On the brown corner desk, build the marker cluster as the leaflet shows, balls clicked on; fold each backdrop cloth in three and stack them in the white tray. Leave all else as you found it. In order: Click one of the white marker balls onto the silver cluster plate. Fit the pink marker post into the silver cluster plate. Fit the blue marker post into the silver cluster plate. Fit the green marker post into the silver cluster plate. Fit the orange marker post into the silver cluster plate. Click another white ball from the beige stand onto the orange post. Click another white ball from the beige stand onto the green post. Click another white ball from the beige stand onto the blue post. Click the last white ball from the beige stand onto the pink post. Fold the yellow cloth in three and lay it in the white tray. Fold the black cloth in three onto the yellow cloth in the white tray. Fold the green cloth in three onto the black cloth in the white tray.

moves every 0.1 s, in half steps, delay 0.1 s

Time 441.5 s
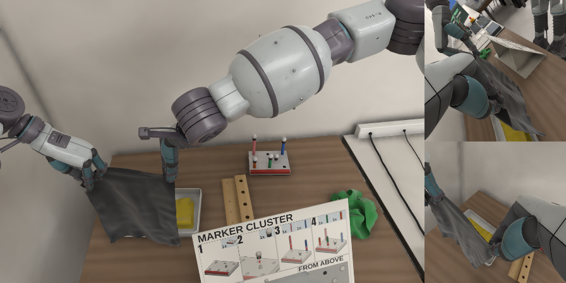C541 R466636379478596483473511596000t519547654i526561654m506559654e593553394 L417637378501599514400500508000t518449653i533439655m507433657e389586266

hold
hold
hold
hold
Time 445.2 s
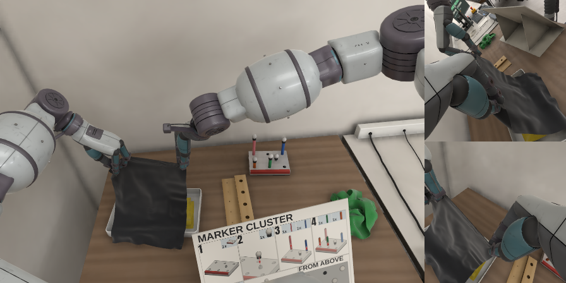C541 R469659411477596483473511596000t519547654i526561654m506559654e599570398 L419660411502599514400501508000t517449653i533439655m507433657e399596301

R505528531 L499528530e516504532
R505526531 L500524532
R505526531e497512501 L501526531
R505520535 L500520532
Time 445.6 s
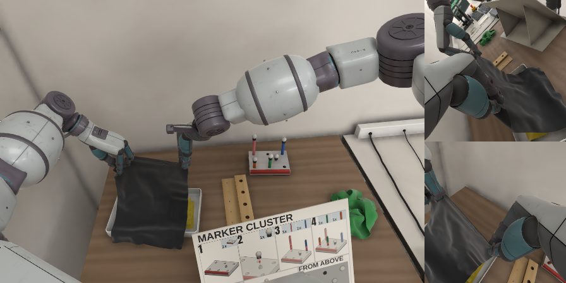C541 R469666418477596483473511596000t519547654i526561654m506559654e599574398 L420667417502599514400501508000t518449653i533439655m507433657e402598308

R504510537 L498510536
R505508538 L499506537
R505502538 L501500538
R506498541 L500496539
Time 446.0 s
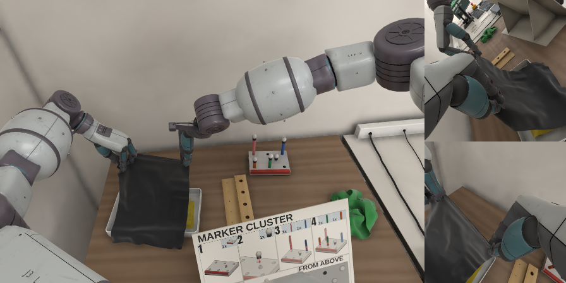C541 R469668424477596483473511596000t519547654i526561654m506559654e598576398 L420669423502599514400501508000t517449653i533439655m507433657e407600315

R506502541e497500501 L500500539
R506506541 L499504537
R504508533 L498508531
R503508523 L498504522
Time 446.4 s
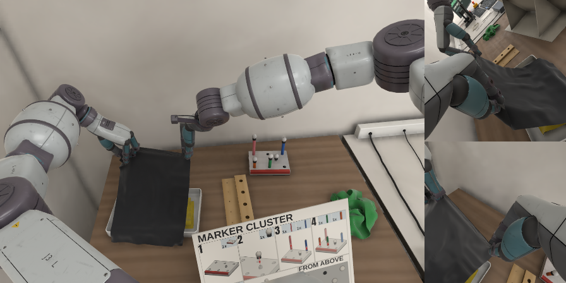C541 R470668432477596483473511596000t519547654i526561654m506559654e598577398 L420669431502599514400501508000t517449653i533439655m507433657e412601324

R504504514 L497502512
hold
hold
hold
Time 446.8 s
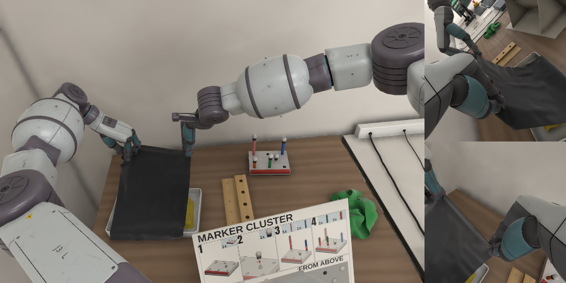C541 R470670436477596483473511596000t519547654i526561654m506559654e598578398 L421670435502599514400501508000t517449653i533439655m507433657e415601327

hold
hold
hold
hold
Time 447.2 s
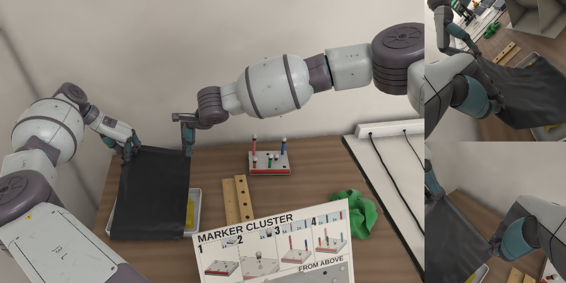C541 R470670436477596483473511596000t519547654i526561654m506559654e598578398 L421670435501599514400500508000t517449653i533439655m507433657e415601327

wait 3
R504500505 L497500501
R505500508 L499502502
R507502511 L501502503
R506502513 L502502501
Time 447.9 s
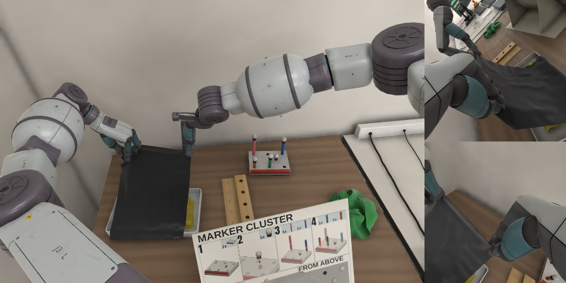C541 R470669436477596483473511596000t519547654i526561654m506559654e598578398 L421670435501599514400500508000t517449653i533439655m507433657e415601327

R507502516 L503500502
R507500516 L502500504
R507500516 L502502504
R507500516 L503502502
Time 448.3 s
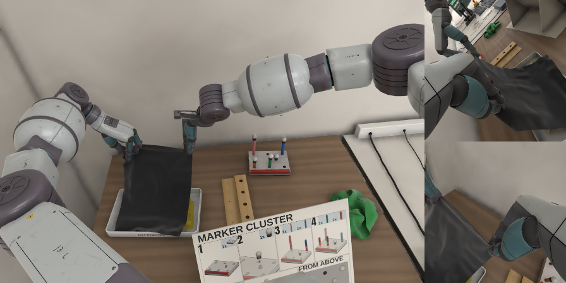C541 R471670439477596483473511596000t519547654i526561654m506559654e598579399 L422671436501599514400500507000t517449653i533439655m507433657e415602327

R507502516 L503502502
R505500515 L503502502
R505500512
R506500510 L502500501
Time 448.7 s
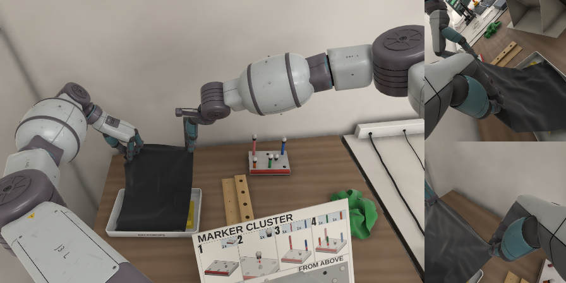C541 R471670441477596483473511596000t519547654i526561654m506559654e598580399 L422671436501599514400500507000t517449653i533439655m507433657e416602328

L501500503
hold
hold
hold
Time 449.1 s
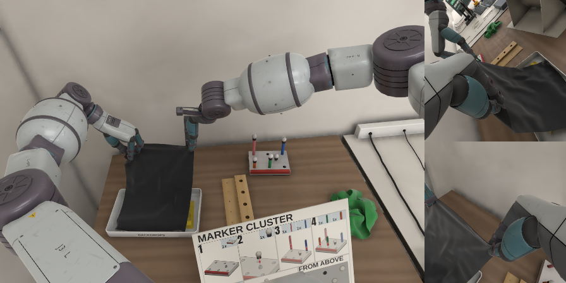C541 R472670442477596483473510596000t519547654i526561654m506559654e599580399 L423671437501599514400500507000t517449653i533439655m507433657e416602328

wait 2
R502500504e496492500 L500500500
R503500506
R505498512 L503500499
R505498515 L504502500
R505496515 L503502502
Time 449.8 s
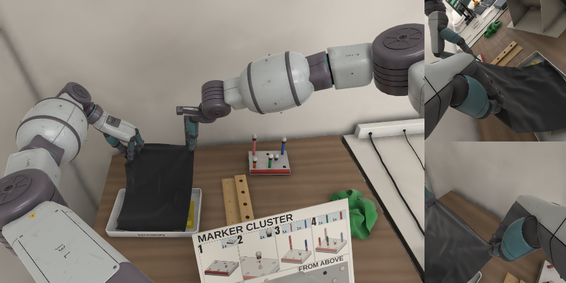C541 R472670443477596483473511596000t519547654i526561654m506559654e598579399 L423671437501599514400500507000t517449653i533439655m507433657e416602328

R505496515 L503502502e501492503
R505498515 L503502502
R504498514 L502502501
R503498511 L503502499500500500500
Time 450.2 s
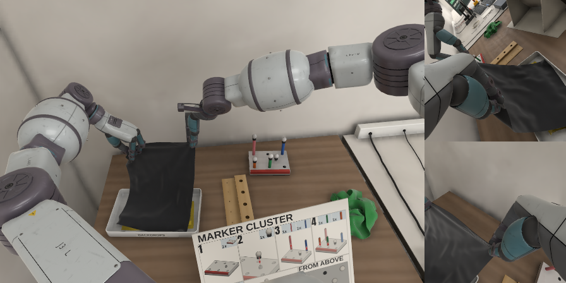C541 R473669446477596483473511596000t519547654i526561654m506559654e598579398 L424671437501599514400500507000t517449653i533439655m506434657e416601328

R502498508
hold
L500500500
hold
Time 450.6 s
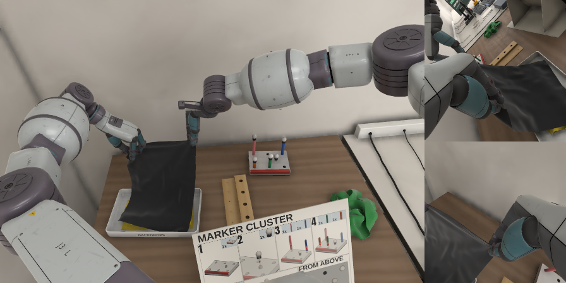C541 R473669448477596483473511596000t519547654i526561654m506559654e598579399 L424672437501599514400500507000t517449653i533439655m506434657e416601328

hold
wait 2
R500496493 L497498494
R497492482 L495494485
R494486471 L492488474
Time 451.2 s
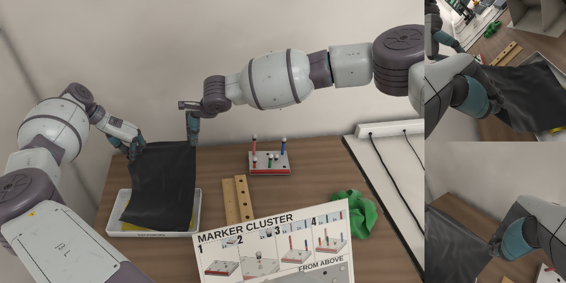C541 R473668447477596483473511596000t519547654i526561654m506559654e599579399 L424672436501599514400500507000t517449653i533439655m506434657e416601328

R491482460 L490484469
R490480457e498476499 L488484465
R490480457 L488484465
R492482458 L490484466
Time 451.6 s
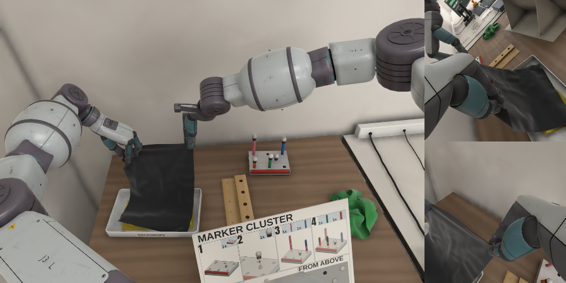C541 R471665439477596483473510596000t519547654i526561654m506559654e599576398 L422669430501599514400500507000t518449653i533439655m506434657e411600321

R492484458 L490484466
R492480458 L490484466
R492478458 L490480466
R495476462e498474496 L491478467
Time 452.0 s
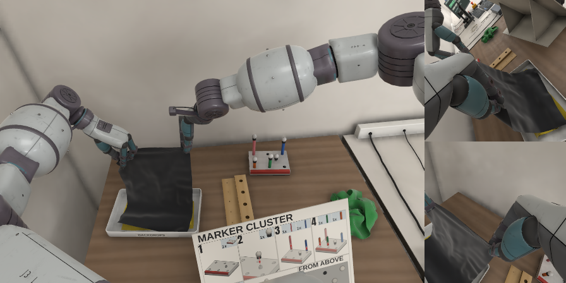C541 R469661431477596483473510596000t519547654i526561654m506559654e599573398 L420665423501599514400500507000t518449653i533439655m506434657e406599314

R496474463 L495474469
R498468464 L497470470
R500470465 L497472470
R500468465 L498470471e482482468
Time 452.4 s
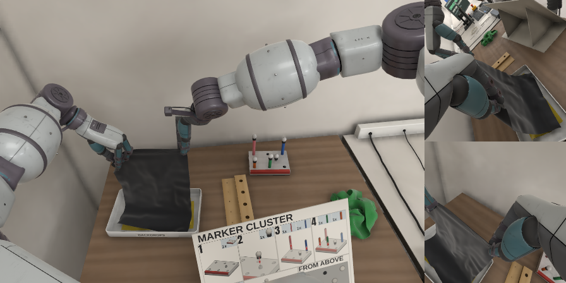C541 R469655423477596483473510596000t519547654i526561654m506559654e599568398 L419660417501599514400500507000t518449653i533439655m506434657e402596307

R499468467 L499468469e483480469
R499468467 L498468468
R497464466 L497466470
R498466471 L498468476
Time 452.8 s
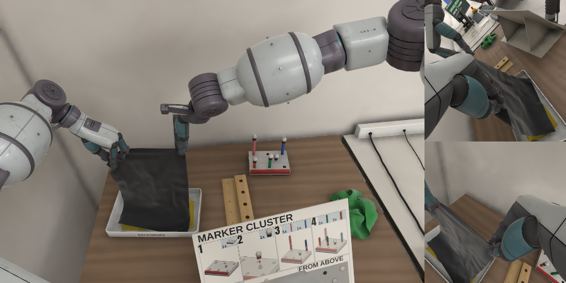C541 R468648416477596483473510596000t519547654i526561654m506559654e600564397 L419653411500599514400499507000t518449653i533439655m506434657e398593300

R499462478e500470496 L499466481
R500456488 L499458490
R500456493 L500454493
R500454496 L500450496e498478496
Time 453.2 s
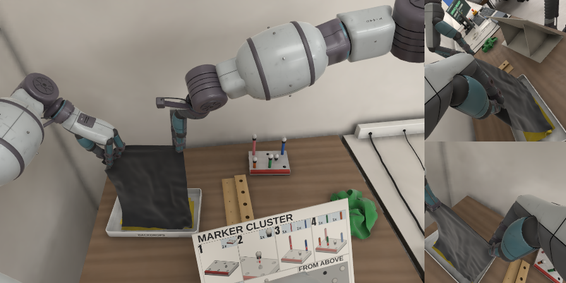C541 R468640412477596483473510596000t519547654i526561654m506559654e600558396 L419646407501599514400500507000t518449653i533439655m506434657e396591296

R501452498 L499454497
R501460505 L499460506
R501468514 L499470513
R502478529e504488498 L501478531
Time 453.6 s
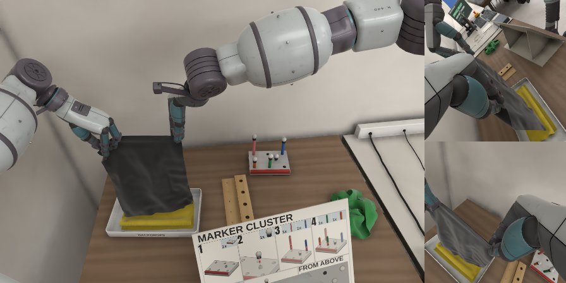C541 R468631412477596483473511596000t519547654i526561654m506559654e601554395 L419637407501599514400500508000t518449653i533439655m506434657e396587296

R502484540 L501484542
R502490548 L502490548
R504492549 L503490546
R505490547 L501490545
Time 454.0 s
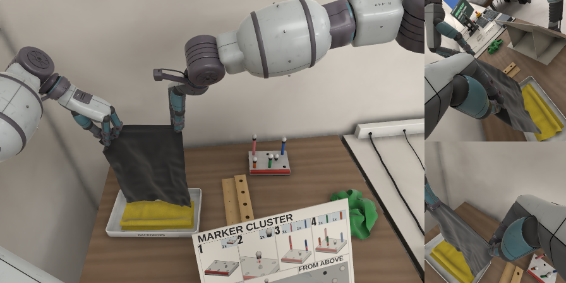C541 R468628419478596483473511596000t519547654i526561654m506559654e602553395 L419634414501599514400500508000t518449653i533439655m506434657e399587304

R503492546e500502500 L501492545e524488546
R503498546e497502501 L501498545
R503502546 L500500547
R505510547 L500508547
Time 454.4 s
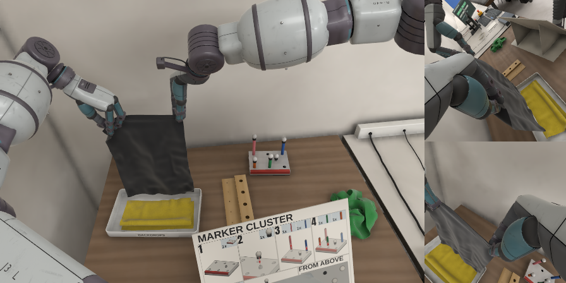C541 R469627428478596483473511596000t519547654i526561654m506559654e602554395 L420632424501599514400500508000t518449653i533439655m506434657e404585314

R504510549 L502510548
R502512548 L503512546
R502512543 L502512543
R502510536e493508500 L500508535
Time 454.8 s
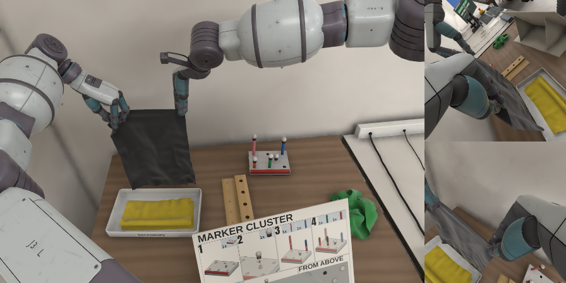C541 R469629439478596483473511596000t519547654i526561654m506559654e601558396 L420635435501599514400500508000t518449653i533439655m506434657e411586324

R503506527 L499506525
R501502514 L499502513
R502504504
hold
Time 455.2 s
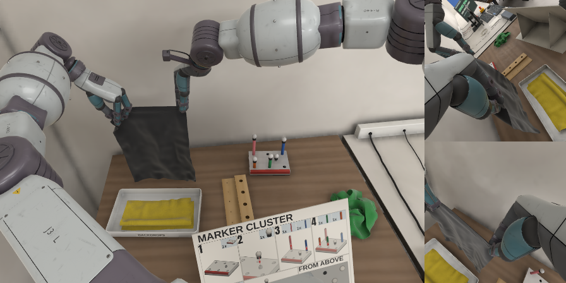C541 R469630444477596483473511596000t519547654i526561654m506559654e600559396 L421636439501599514400500508000t518449653i533439655m506434657e416586331

hold
hold
hold
hold
